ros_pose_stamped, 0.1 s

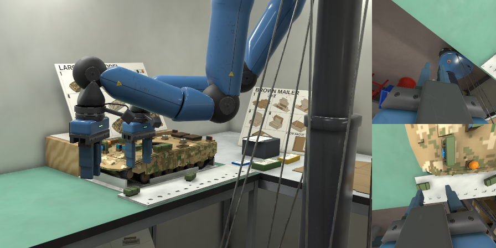R 411 148 94, 0 -1 -100, -10 -100 1, 57. L 276 482 155, 0 0 -100, 28 -96 0, 22. Base. Camera -486 1229 444, 55 -82 -16, -83 -56 3
right_pose: {position: {x: 0.4113, y: 0.1478, z: 0.0945}, orientation: {x: 0.999, y: -0.049, z: -0.002, w: 0.004}}
right_gripper: {position: 0.0567}
left_pose: {position: {x: 0.2756, y: 0.4818, z: 0.1549}, orientation: {x: -0.990, y: -0.141, z: -0.002, w: 0.001}}
left_gripper: {position: 0.0220}
base: {forward: 0.0000, left: 0.0000, turn_left: 0.000}

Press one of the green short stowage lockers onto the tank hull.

right_pose: {position: {x: 0.4021, y: 0.1827, z: 0.0682}, orientation: {x: 0.999, y: -0.044, z: 0.002, w: 0.001}}
left_pose: {position: {x: 0.2756, y: 0.4820, z: 0.1547}, orientation: {x: -0.990, y: -0.141, z: -0.002, w: 0.000}}
base: {forward: 0.0001, left: 0.0000, turn_left: 0.000}
